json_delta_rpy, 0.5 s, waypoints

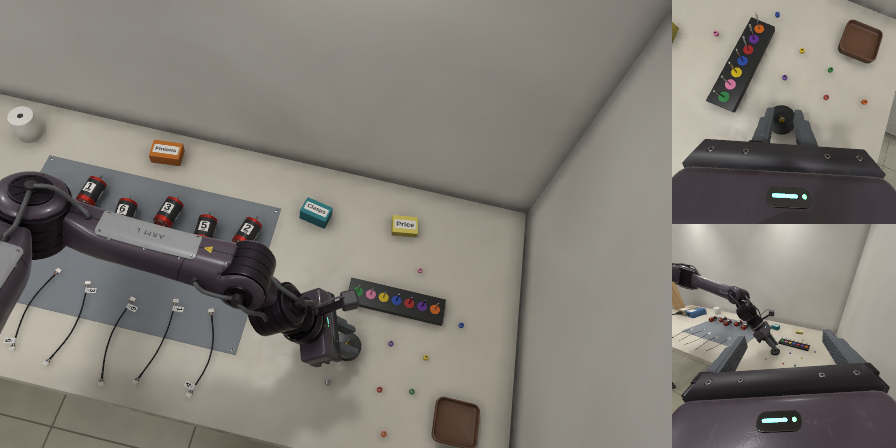R 484 -158 294, 39 92 -7, 92 -38 12, 110. L 581 165 47, 52 -26 -81, -45 -89 0, 28. Camera 324 -57 1033, 32 37 -87, 84 -54 8

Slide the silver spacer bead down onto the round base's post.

{"right": {"position": {"x": -0.4, "y": -0.3, "z": 0.1}, "rotation": {"roll": 0.0, "pitch": -0.1, "yaw": 0.0}}, "left": {"position": {"x": -49.1, "y": -28.2, "z": 1.0}, "rotation": {"roll": 0.2, "pitch": 0.8, "yaw": -1.6}}}
